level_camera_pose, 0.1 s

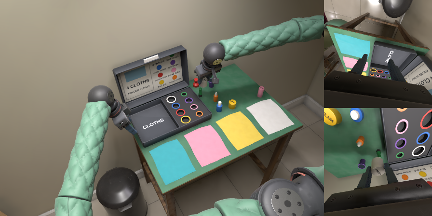R 125 840 938, -14 94 31, -91 0 -42, 36. L -199 804 654, 31 94 14, -41 0 91, 59. Camera 959, -7 73 68, 100 9 0
R531710484486594531409500458036 L450701414531594514459500591059

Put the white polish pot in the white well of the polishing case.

R520710482486594531409500458032
